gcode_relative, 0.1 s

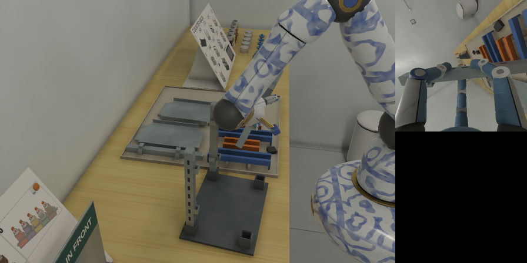R 388 -167 227, -25 -89 -38, 83 0 -55, 34, tips 0 -30 147, 30 11 148, -10 8 142. Base. Camera 380 773 749, 16 -82 -55, -98 -19 0

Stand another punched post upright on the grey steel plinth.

G91 G1 X0.0 Y0.0 Z0.0 A0.0 B0.0 C0.0 S18.5
M100 (base) 0.2 16.5 0.0
